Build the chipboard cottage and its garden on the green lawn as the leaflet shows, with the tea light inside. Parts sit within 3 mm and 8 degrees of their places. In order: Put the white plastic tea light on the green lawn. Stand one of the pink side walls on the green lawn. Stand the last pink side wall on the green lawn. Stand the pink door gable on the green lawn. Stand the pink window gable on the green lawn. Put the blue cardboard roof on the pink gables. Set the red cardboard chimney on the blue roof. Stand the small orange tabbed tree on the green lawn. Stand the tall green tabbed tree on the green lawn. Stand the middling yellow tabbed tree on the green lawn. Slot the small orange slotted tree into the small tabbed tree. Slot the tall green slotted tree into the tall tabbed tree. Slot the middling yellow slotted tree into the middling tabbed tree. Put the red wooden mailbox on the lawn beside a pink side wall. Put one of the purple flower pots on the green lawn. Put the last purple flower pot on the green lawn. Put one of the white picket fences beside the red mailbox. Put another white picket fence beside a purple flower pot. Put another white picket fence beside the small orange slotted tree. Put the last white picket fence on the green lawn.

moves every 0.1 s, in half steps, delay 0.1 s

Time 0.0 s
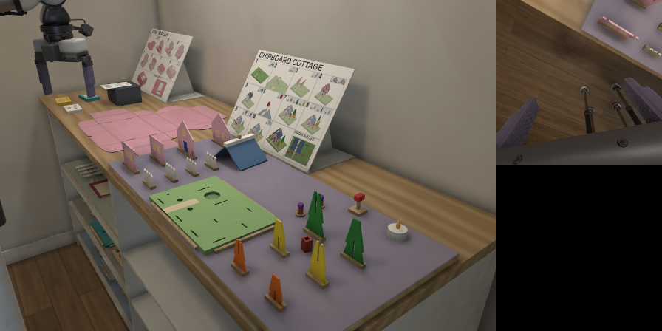C526 R393568490500600500597500476110e323529436

hold
B500501497
B500504488
B500508476
B500512463
B501515452
B501518442
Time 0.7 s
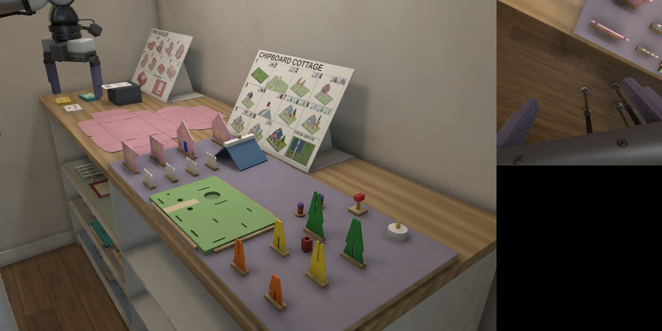C526 R400568490500600500596500471110e327529440

B501521434
B501524427
B502526421
B502526418
B502526418
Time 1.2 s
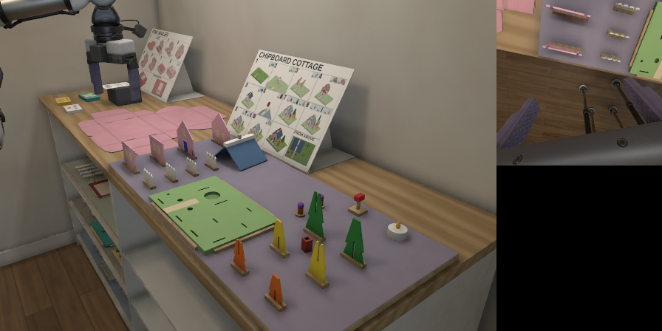C526 R427568485500600500586500449110e344529453

B502525420
B501525423
B501523428
B501521435
B501518444
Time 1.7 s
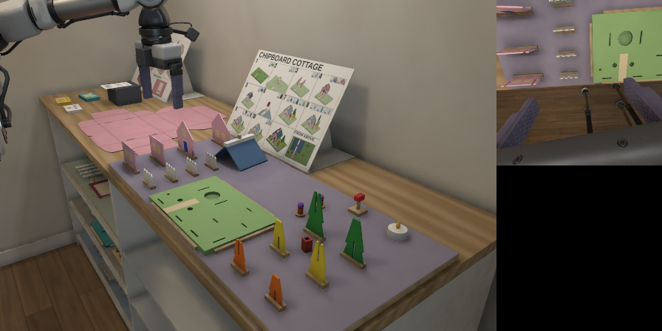C526 R456568471500600500569500428110e368529462

B501515454
B500511465
B500507478
B500503490
hold
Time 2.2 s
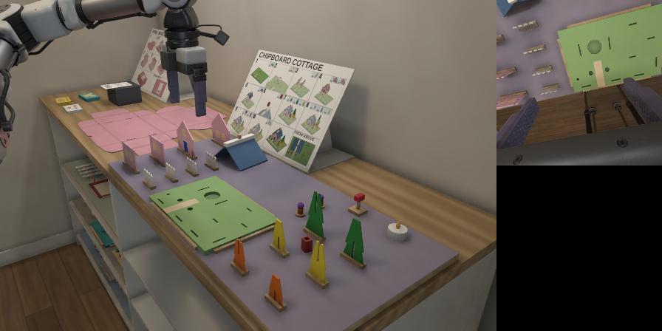C526 R470568460500600500558500418110e381529465

hold
hold
hold
R510502497500498500460
R525506491502496499460
R551516480502494499460
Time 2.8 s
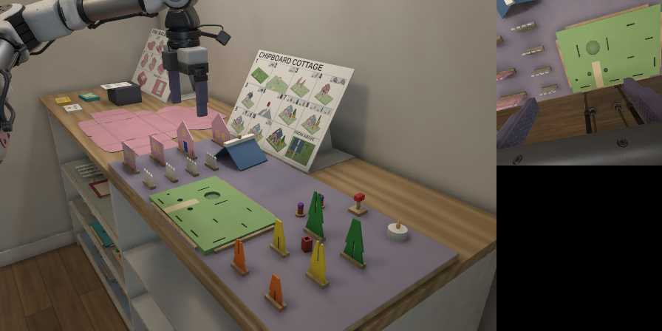C526 R471568459500600500558500418110e382529465

R572524473502490496500
R595530464502486496461
R608532459504484495500
R615534455504484495500
R615536455504484495500
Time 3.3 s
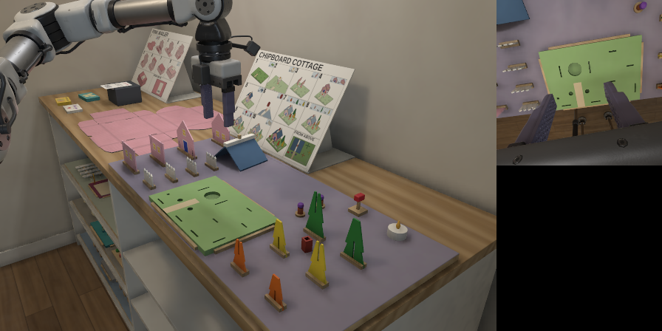C526 R490574452502600503565501424060e400528467

R615536455503484494500
R615536455506484494500
R615536455506484494500
R616536457506484494500
R614536458504484495500
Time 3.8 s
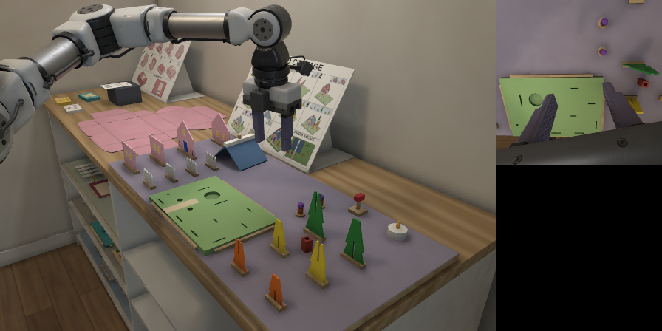C526 R518583440505600507575501434060e429529464

R614536458504482495500
R616536457504482495500
R616536457506484494500
R616536457507484496500
R614536458507484496500
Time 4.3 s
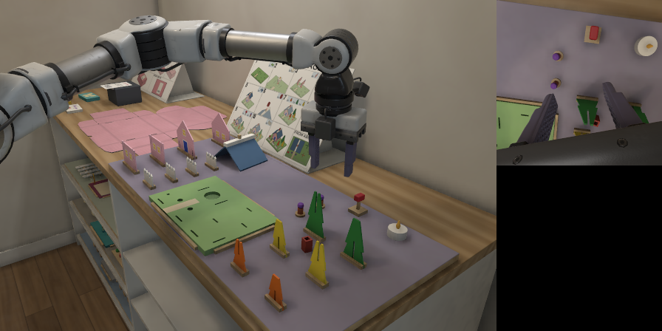C526 R547592429507599512584500446060e456534450

R614538458507484496500
R609544461506484494500
R583554469504488495500
R554562481503492498500
R526554492
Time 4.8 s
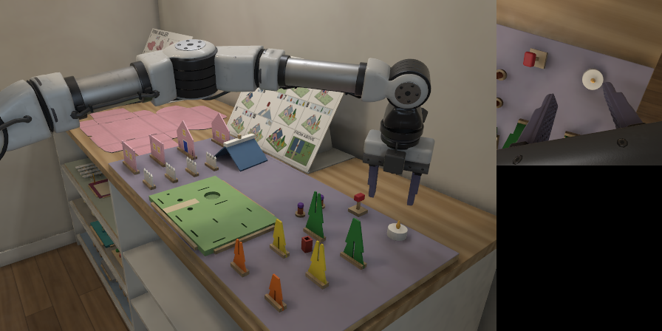C526 R571600419508598517590500457060e479543427

R511540499
R501520502
hold
hold
hold
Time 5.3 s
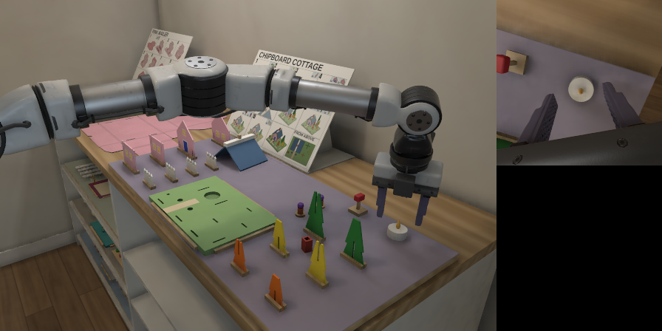C526 R576611418508598518591501459060e482548422

hold
R502506499
R503514498
R502526499
R500532500
R500530500
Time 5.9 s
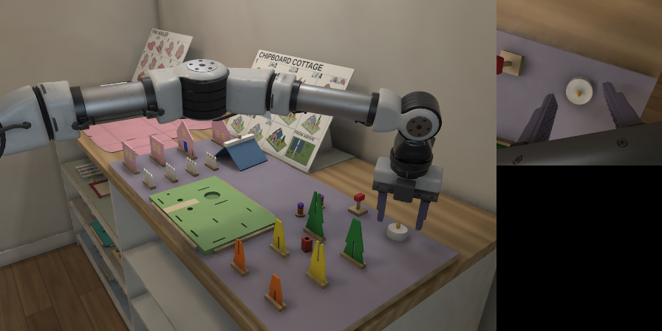C526 R576614417508598518591500459060e483549422

R500522500
hold
R500504500
hold
R500500500502500499473
hold
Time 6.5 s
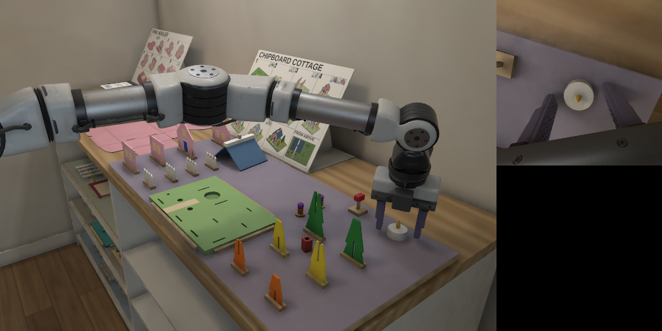C526 R576618417508598518591500459060e483551421

hold
hold
hold
hold
hold
R500500500500500500497
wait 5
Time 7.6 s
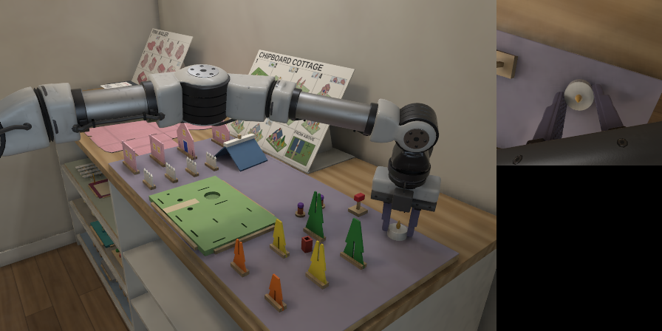C526 R576618417508598519591500459035e483551422

R500488500
R498472501
R485448506
R464436514
R426446528
R397468538498500501500
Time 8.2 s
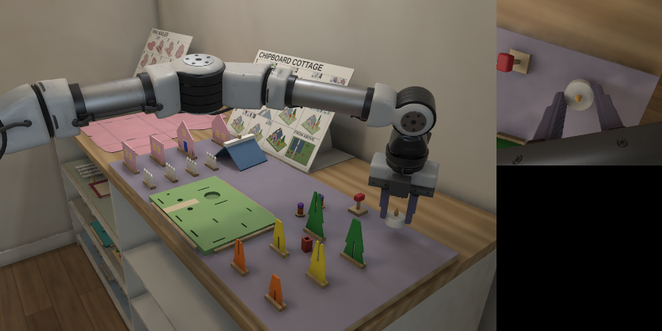C526 R573609419508598519591500459035e480546426

R379488546
R376496545
R373500544498500501500
R375500543
R374500546498498501500
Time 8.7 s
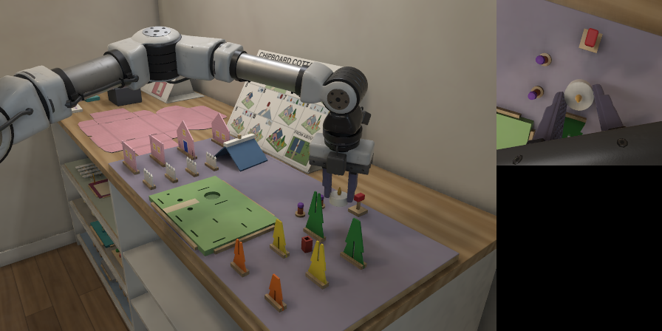C526 R545605430509598519591500458035e456537451

R376500545
R376498545
R376498545
R376500545498500501500
R376500545
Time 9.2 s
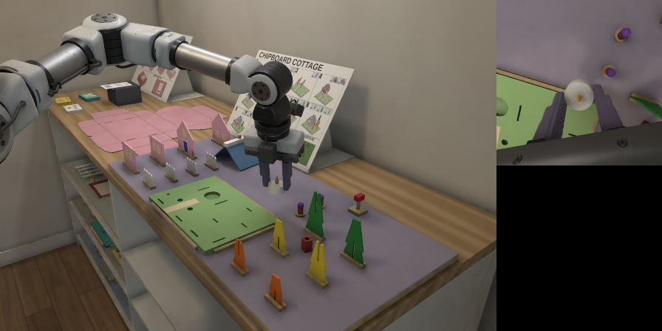C526 R515605441508598519591500459035e427532465

R376502545
R381506545e373502503
R405524536
R433542524
R466548510
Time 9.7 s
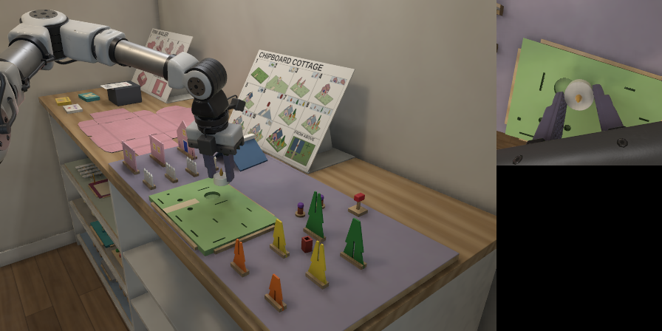C526 R487606452508598518591500459035e395532468

R487538505
R500520500
hold
hold
R500500500
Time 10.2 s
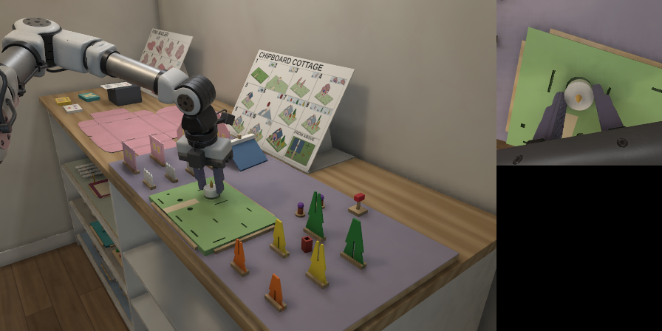C526 R481614454508598518591500459035e392535468

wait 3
R499502503499500503500
R499506503
R498508501
R500510500
R500510500
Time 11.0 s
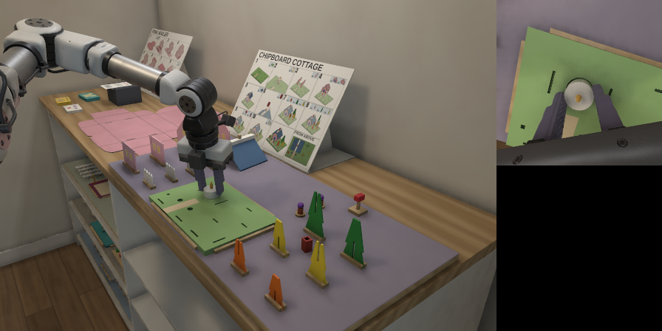C526 R481615455507598518591501459035e393536469

R500510500
R499512498
R499512498
hold
R499500498500500500500
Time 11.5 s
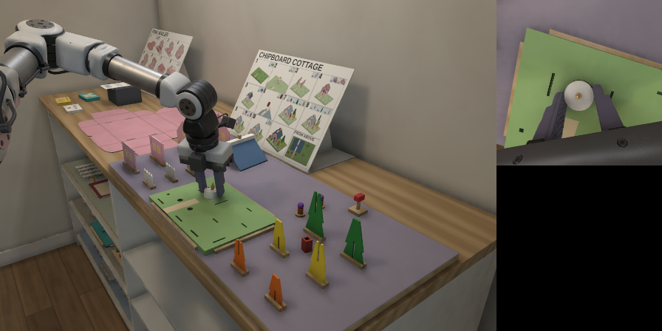C526 R481616455507598519591501459035e393536469

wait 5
R498502497498500501500
R498504497
R498506497
R499508498
R498510497
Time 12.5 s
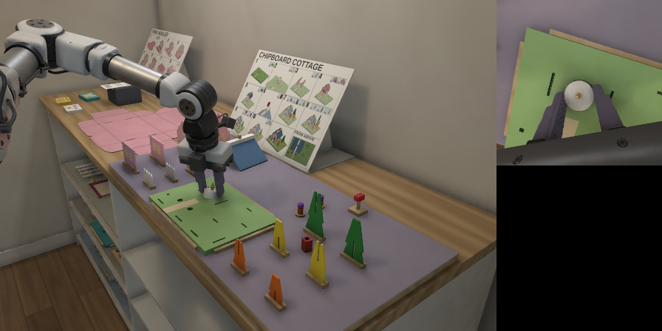C526 R481616455507598519591501459035e393536469

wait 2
R498504497
R499500498
R499496498
R499492498
R499492498
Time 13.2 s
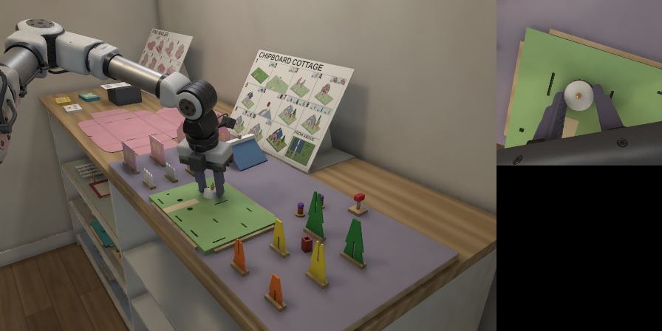C526 R481616455507598519591502459035e393536469

hold
hold
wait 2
R500498500503500498500
R502498499507500496500
R500498500510500494500
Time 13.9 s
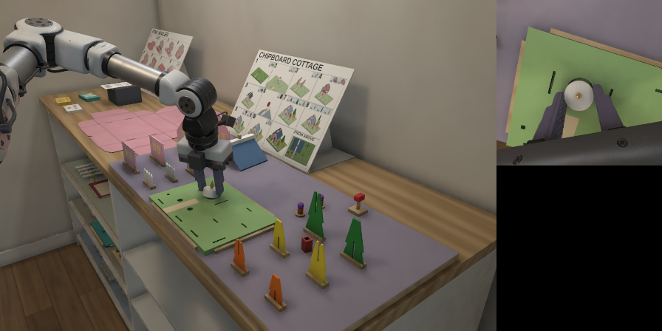C526 R481615455507598519591501459035e393535469

R500498500512500493500
R500496500514498492500
R501496497516498491500
R499496498516500491500
R499496498514500492500
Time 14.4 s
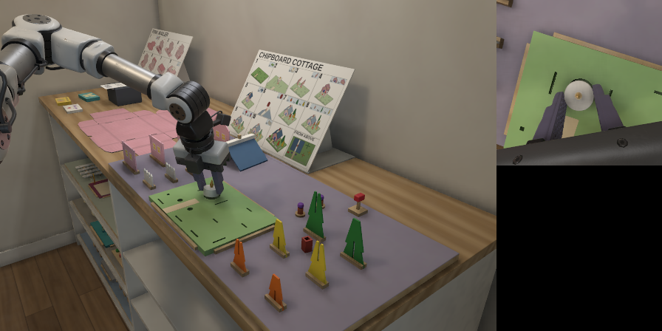C526 R481614455513595530592500460035e392533468

R500498500510500494500
R502500499509500495500
R500502500505500497500
hold
R500500500
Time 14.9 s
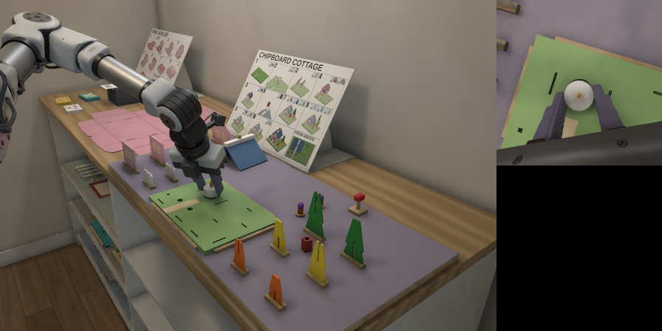C526 R481614454518591538592499460035e392533468

hold
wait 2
R500502500502500499500
R499504503
R499506503502500499500
R499508503
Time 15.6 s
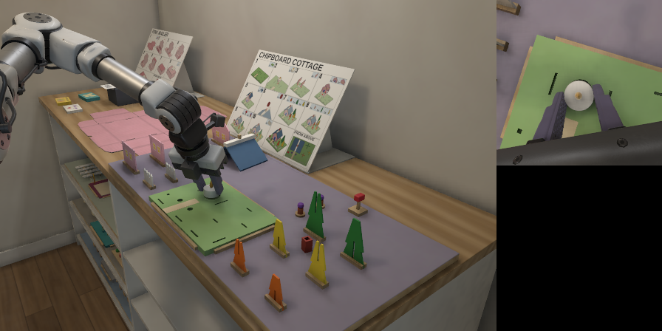C526 R481615455518590539592499460035e392533468

R500510500
R502510499
R499510498
R499512498500500500500
R499508498
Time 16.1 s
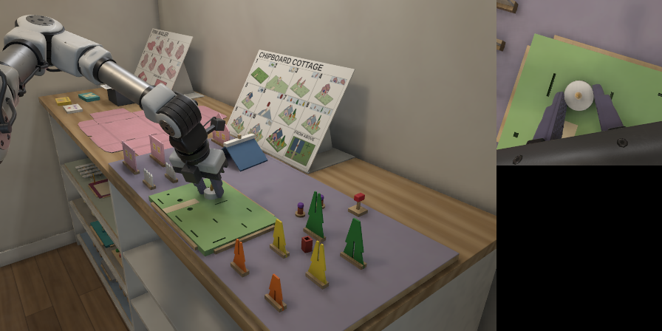C526 R481617455518590539592499460035e393534468

hold
hold
R500500500500500500500
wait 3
R500500500500500500513
hold
hold
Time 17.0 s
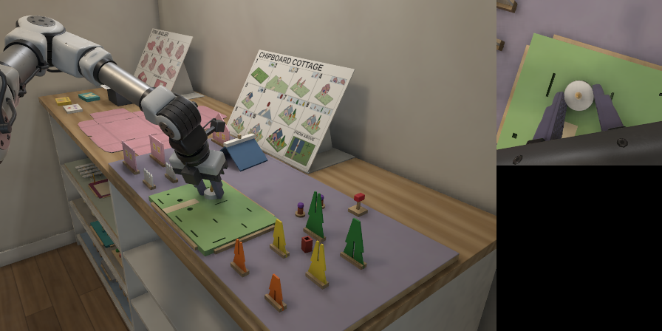C526 R481617455519590540591499460036e393534468

hold
hold
hold
R500492500
R498478501498500501474
R494456506498496501500
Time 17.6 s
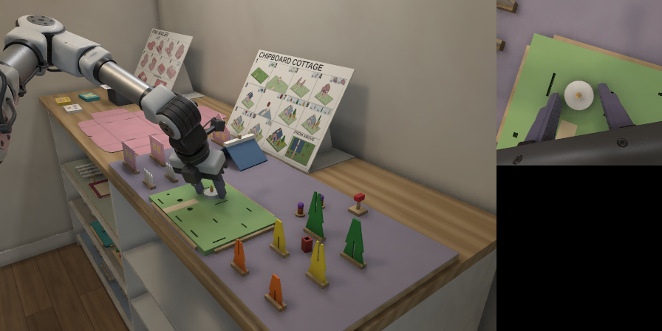C526 R481616455518590540591499460048e393534468

R487442517497492502500
R463448544490476503500
R440464576484460504500
R424476594480450505500
R422480597477448504500e427506481
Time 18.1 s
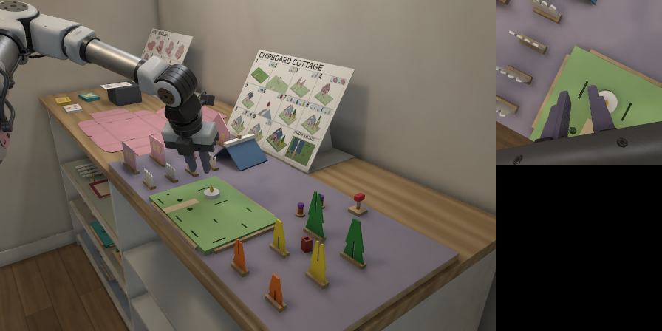C526 R472605465509593535598499478022e384527465

R424482596478448501500
R423484595478448501500
R424482594478448498500
R425480595477448497500
R425480595478448494500
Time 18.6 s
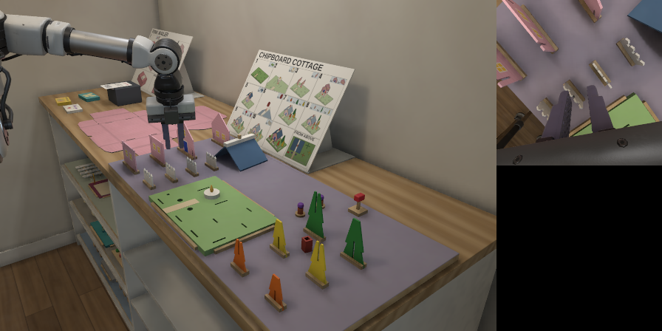C526 R454600489497599516597499524022e369529461

R427484594480450493500
R438496581484456493500
R453510563488464495500
R474520535494480497500
R491524512
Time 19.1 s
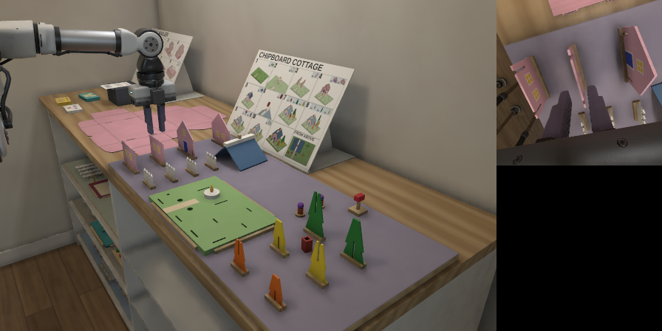C526 R439599509499600500582501558022e363533459

R500518500
hold
hold
hold
hold
R498506501
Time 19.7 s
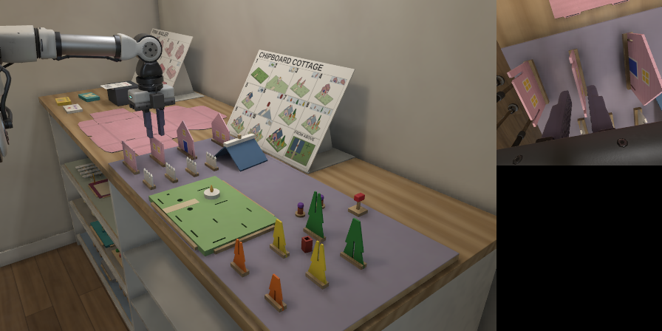C526 R438602510500600500581500558022e363535460

R498516501
R498532501
R500540500
R500536500
R502524499
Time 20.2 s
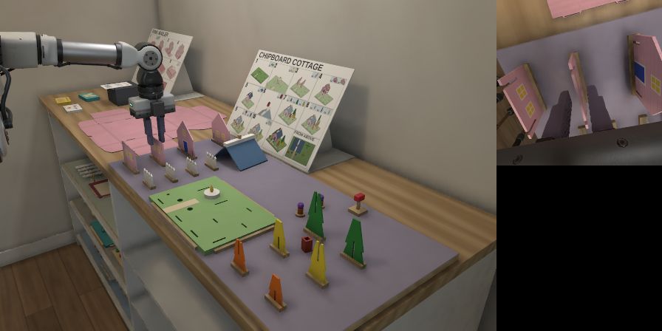C526 R438608510500600500581500558022e363538460

R500512500
hold
hold
R500500500500500500478
hold
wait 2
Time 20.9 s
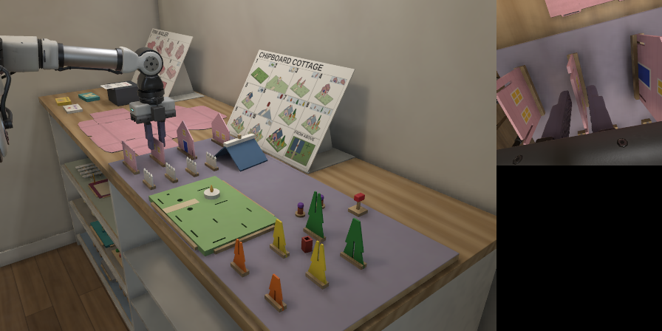C526 R438610510500600500581500558022e363539461

hold
hold
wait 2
R500488500
R500472500500498500500
R502446496500496500500
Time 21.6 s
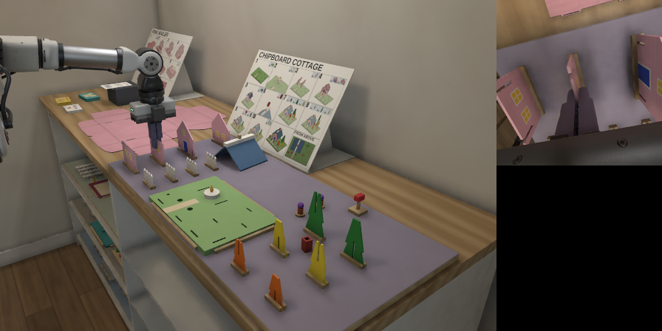C526 R438610510500600500581500558002e363539461

R508430491500490500500
R524436470500472500500
R539458450500452500500
R550478439500442500500
R552490438498440501500
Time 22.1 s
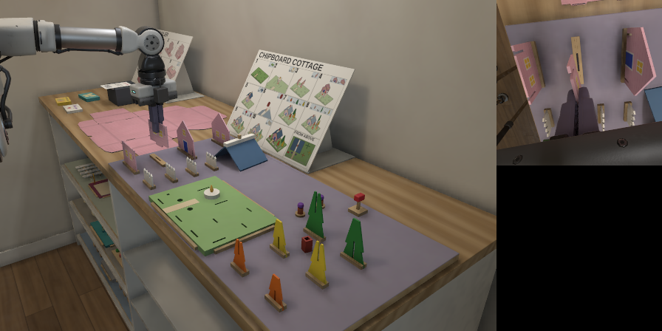C526 R442596504500600500569500572002e364531459

R552496438498438501500
R551498436500438500500
R551496436500438500500
R549496437500438500500e528482505
R549496437500438500500e526506513
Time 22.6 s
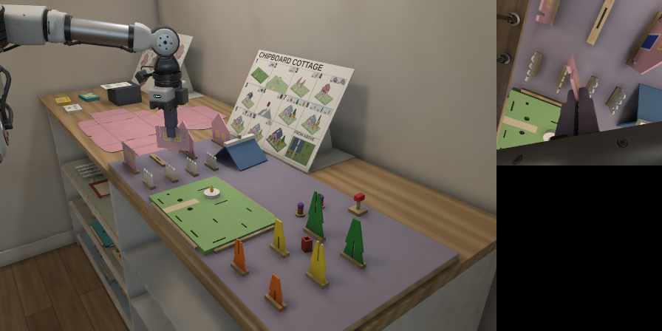C526 R455595489499600500523500597002e370524460

R551496436500438500500e528508514
R552496438499440498500
R552498438500440500500e539498512
R549504437500438500500e541510516
R549516440500440500500e546510515
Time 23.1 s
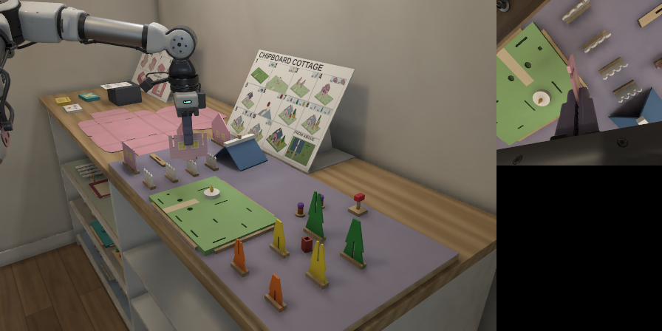C526 R468594473500600500471500596002e378524463

R537540456500456500500
R523560471500474500500
R508560486499488498500
R502542496
R500520500
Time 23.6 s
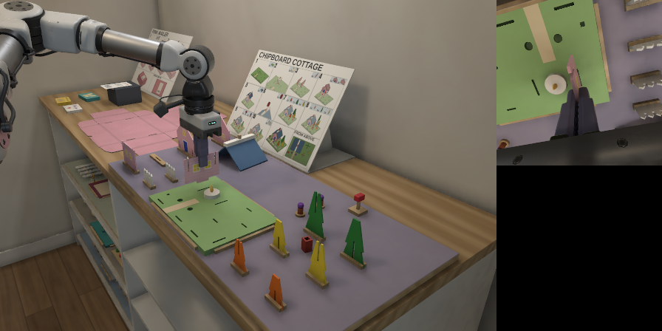C526 R475604463499600500442500581002e387528466

R500506500500500500500
hold
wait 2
R500502500
R500504500
R500506500
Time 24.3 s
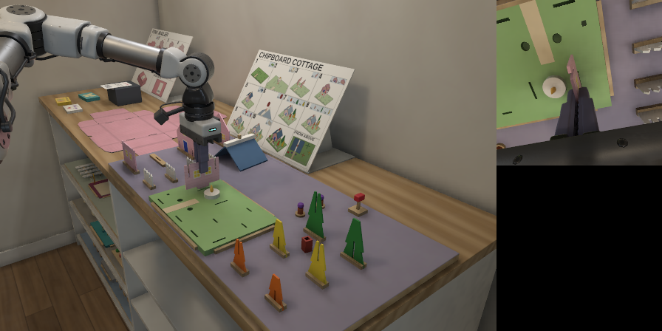C526 R475607463500600500441500581002e387529466

R501508502
R501508502
R500508500
R500508500
R500510500
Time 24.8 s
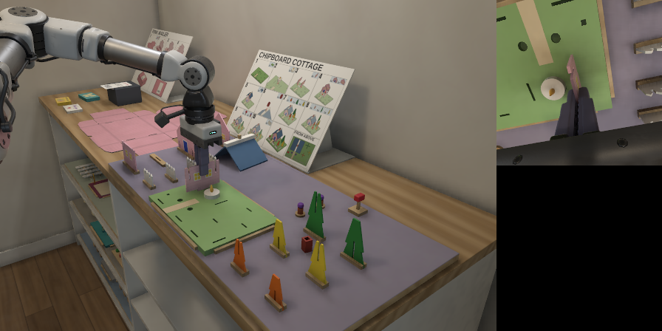C526 R475608463500600500441500581002e387530467

R500508500
hold
hold
R500502500501500502510
R500502500501500502506
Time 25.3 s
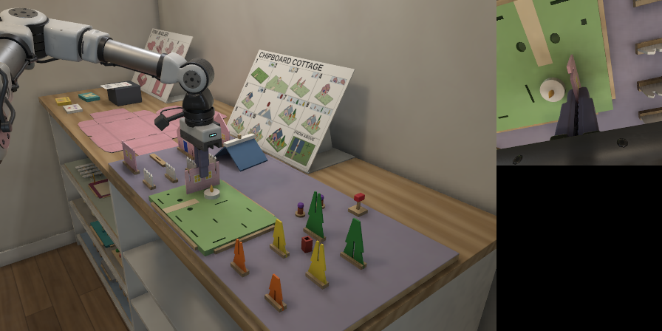C526 R475610463500600500441500581002e387530467

hold
hold
hold
hold
hold
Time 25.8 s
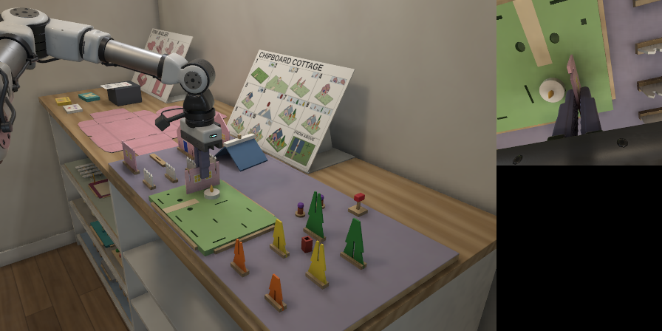C526 R476610463500600501441499581006e388530467

hold
hold
R500488500
R500474500500500500516
R500450500
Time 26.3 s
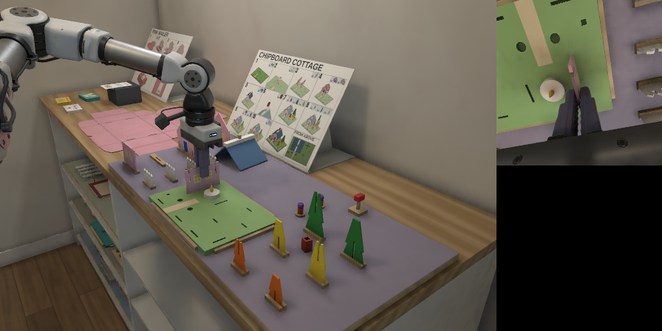C526 R475608463499600501441499581006e388530467

R497438502500504500500
R475446517500520500500
R452468532499540498500
R434486542497552499500
R431494544500558500500
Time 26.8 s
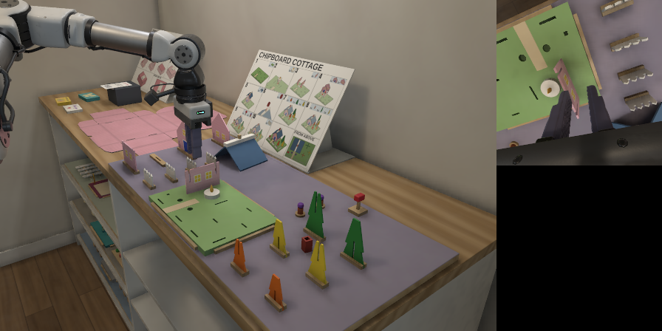C526 R469597467500600501457500590022e381525464

R429498545500560500500
R429500545500562500500
R430500547500560500500
R428500548500560500500
R427498546500560500500
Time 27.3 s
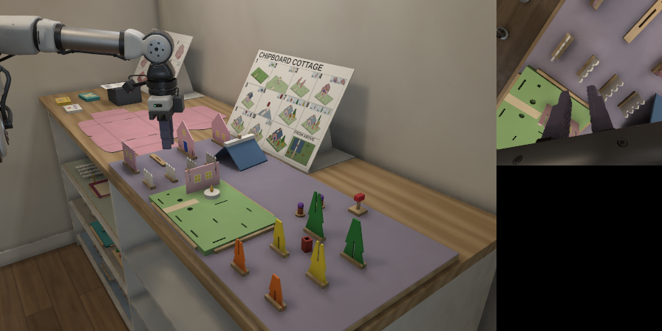C526 R452597479500600500507500600022e365530459

R427498546500562500500
R429498545501562502500
R430500547501560502500
R429500545501560502500
R429500545500560500500
